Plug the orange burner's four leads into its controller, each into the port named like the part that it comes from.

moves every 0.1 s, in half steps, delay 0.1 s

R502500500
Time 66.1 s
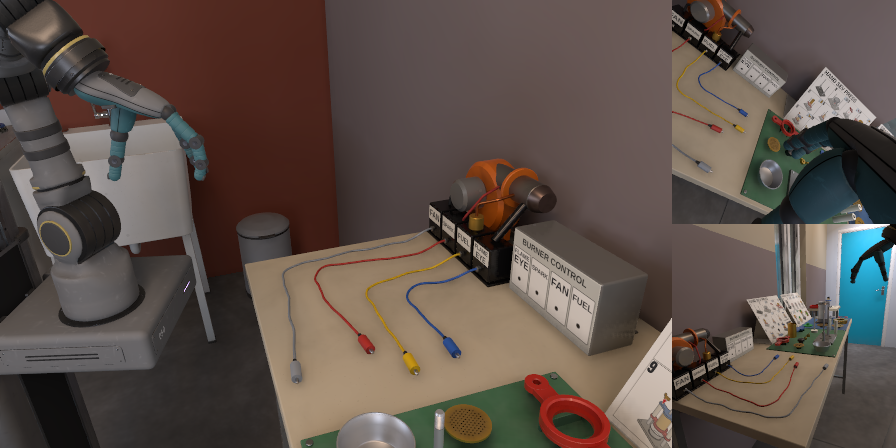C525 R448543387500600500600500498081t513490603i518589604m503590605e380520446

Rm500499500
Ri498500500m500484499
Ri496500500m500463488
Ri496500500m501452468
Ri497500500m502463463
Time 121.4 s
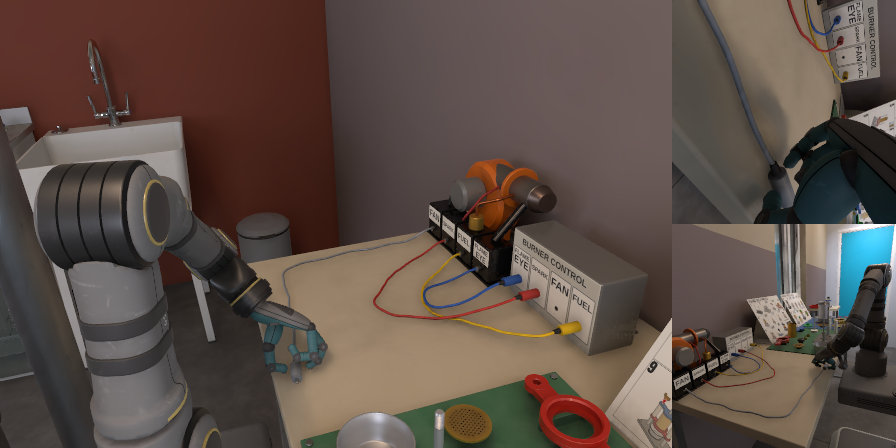C525 R480627398507588452599500515016t514520591i514559591m506537562e451540349

Rt500505499i500495500
hold
Rt500503500i501495500
Ri501495500
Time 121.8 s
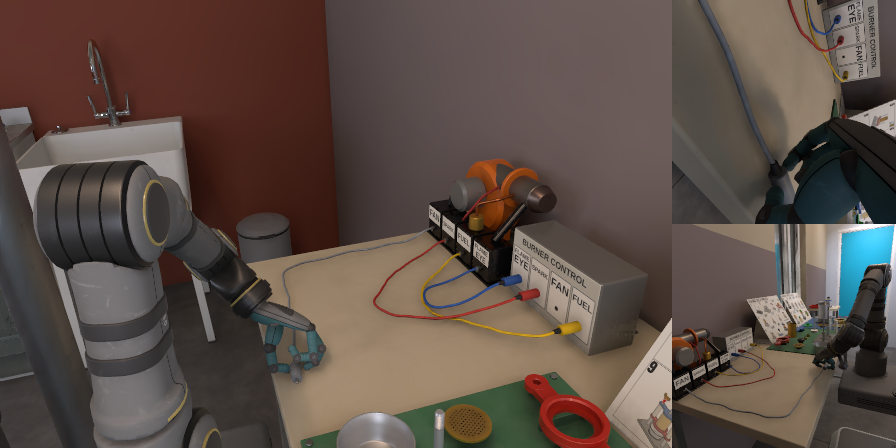C525 R480627398507588452599500515009t515524590i515554591m506537562e451540348

Rt500501500i501495500
Rt500502500i500495500
Rt500499500i500499500
Rt500502498i500498498m500500499
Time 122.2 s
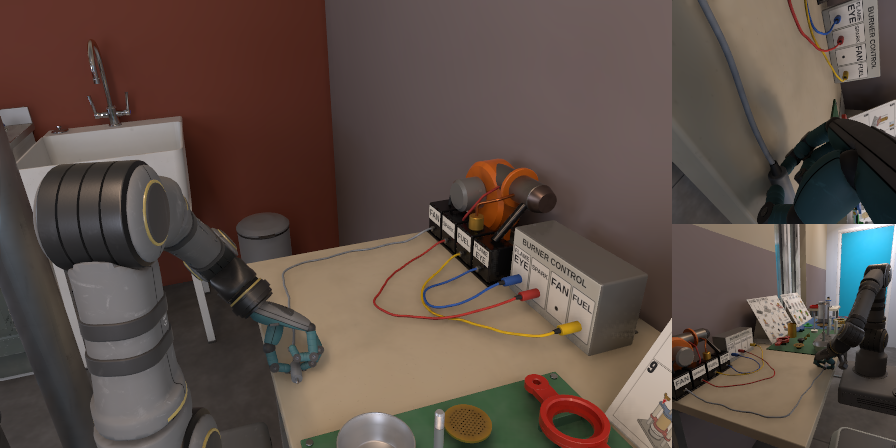C525 R480627398507588452599500515006t514525591i515550592m506537562e451540348

Rt501505497i501495497m500500497
Rt501508496i501493496
Rm500500497
Rt501508497i502492496m500500497
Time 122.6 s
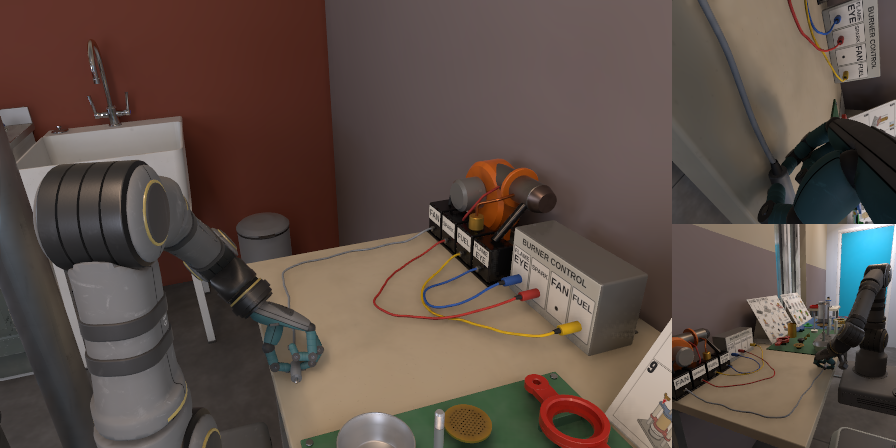C525 R480627398507588452599500515005t515526590i515550591m506537559e451540348

hold
Rm500500497
hold
hold
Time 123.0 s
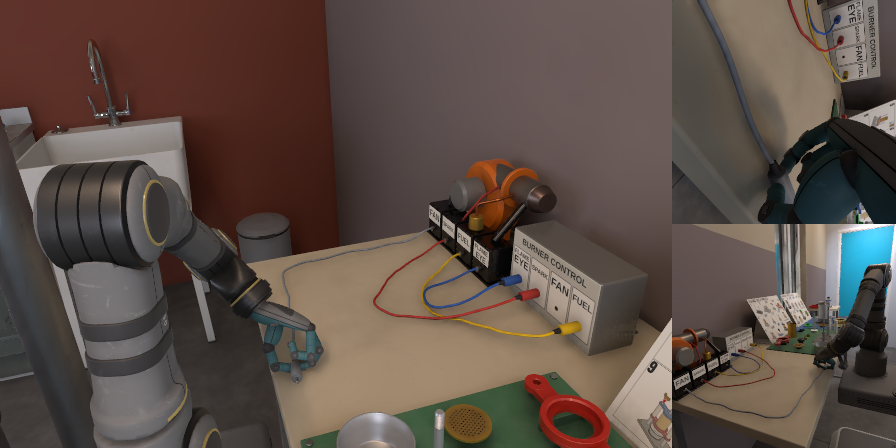C525 R480627398507588452599500515005t515526590i516550591m506537556e451540348

R502478500499494502500m500500498
R506460501496488507500
R528446506490472517500
R556450509482456529500m500501498
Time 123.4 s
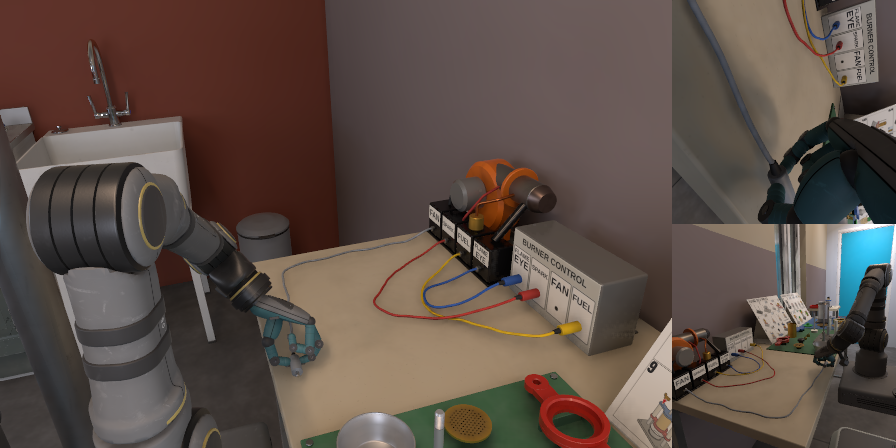C525 R481622398507587451598504521005t515526590i516550591m506537554e451540345

R586464517478442536500
R607478520474436539500
R619486523474434537500
R625490524476434537500
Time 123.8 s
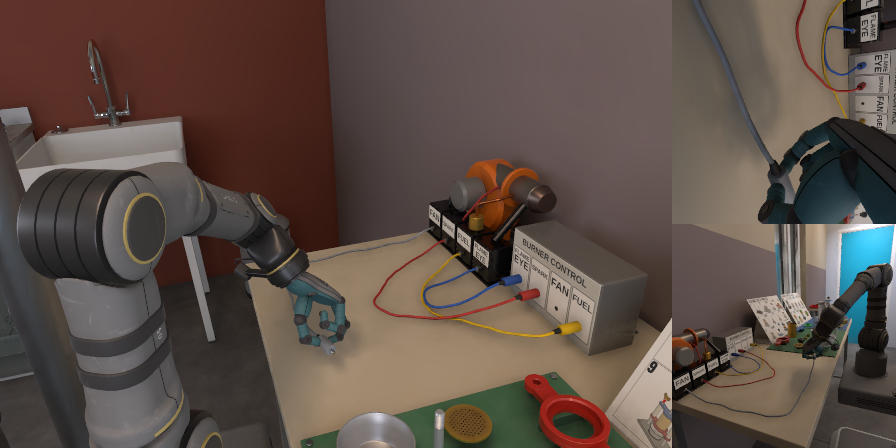C525 R499617402508580440579532553005t515526590i516550591m506538552e452540344

R625494524476434538500
R625496524478434536500
R626498522490434527500
R626498520506434517500e529512543
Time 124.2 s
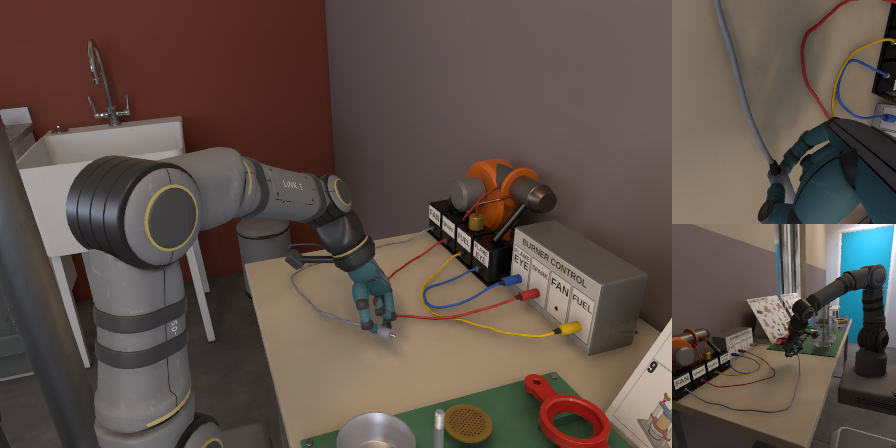C525 R517616405514575435551551569005t515526590i516550591m506538552e458541355

R627500517524434507500
R627500517538434497500
R629502517548436493500
R631502514550438492500
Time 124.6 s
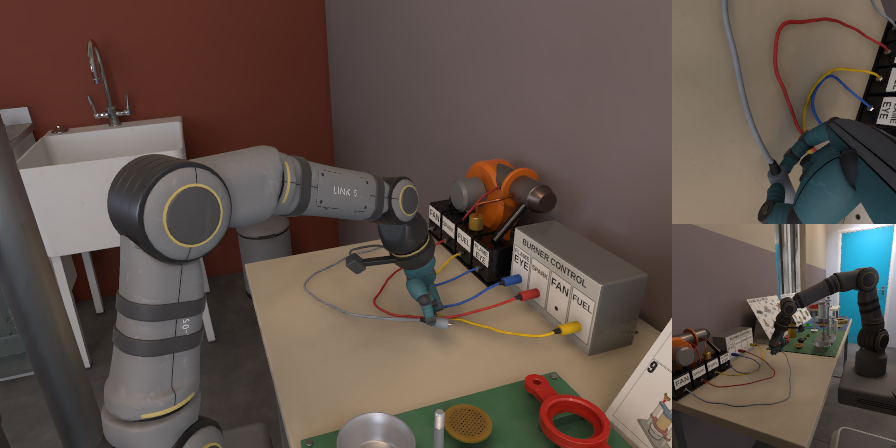C525 R538616409533584457519538590005t515526590i516550591m506538552e463543358

R637506515549438490500
R637510515549438490500
R625514516549442490500
R602516515544450494500
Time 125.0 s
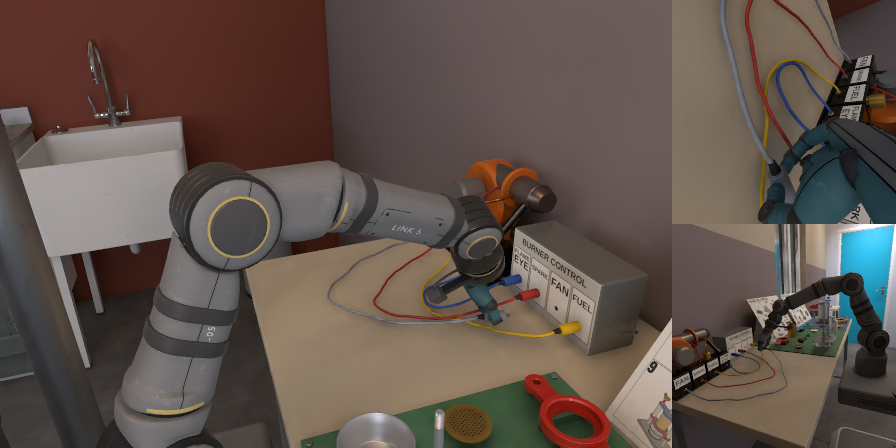C525 R561618413545589494487513598005t515526590i516549591m506538552e478548359

R577514513532466495500
R554510512
R533504509
hold
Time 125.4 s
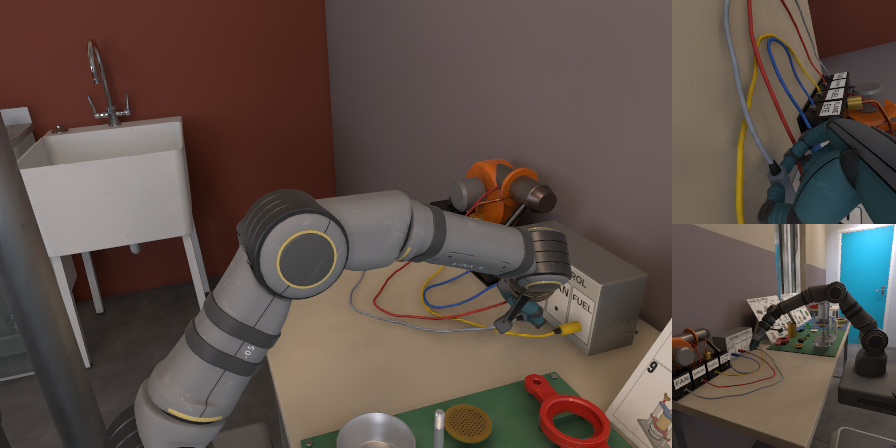C525 R572620415546588512473501596005t515526590i516549591m506538552e489555359

hold
hold
hold
R504500501500502500500
R509500502500502502500
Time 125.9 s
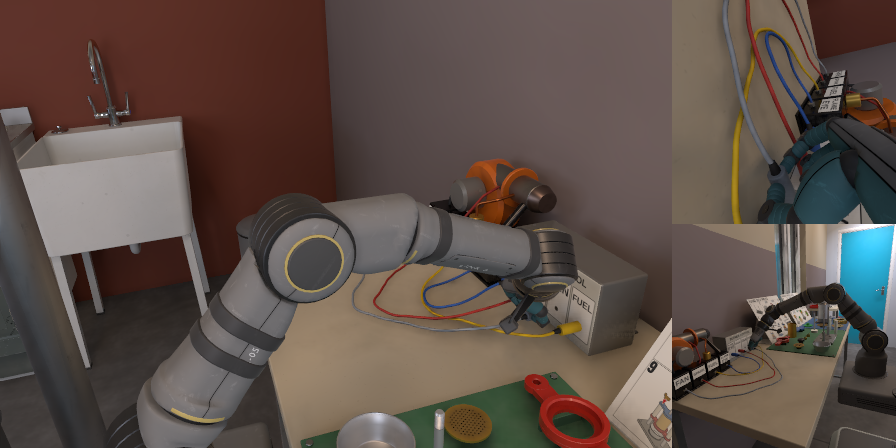C525 R572620416546588513473500596005t515526590i516549591m506538552e490555359

R514498505500504502500
R515498505500504502500
R515498505
R515500505
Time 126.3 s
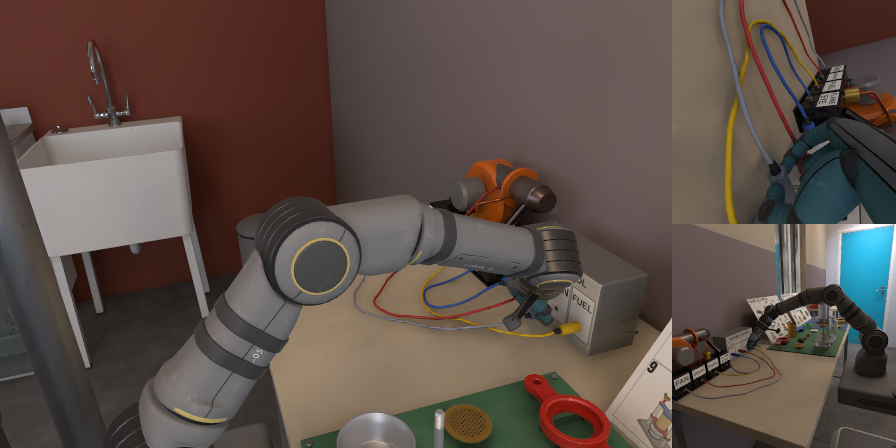C525 R575620417546588512475500597005t515526590i516550591m506538552e491557360

R515500503
R515500501
R510498500500500500500
hold
